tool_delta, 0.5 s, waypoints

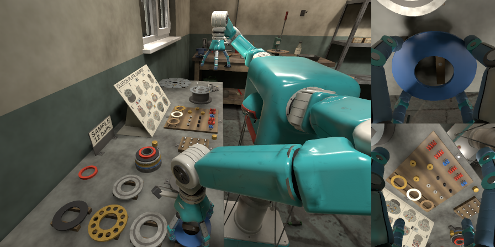R 164 214 992, 0 100 0, -12 0 -99, 126, tips 0 -72 123, 71 0 123, 0 71 123, -71 0 123. L 18 468 265, 1 100 0, -52 0 85, 95, tips 0 55 124, 53 0 124, 0 -53 124, -55 0 124. Camera 1366, 0 51 86, 100 -1 0

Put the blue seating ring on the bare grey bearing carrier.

R500500500i500500500m500500500r500500500 L459587462500500500485t500486500i480503499m500518500r521503499
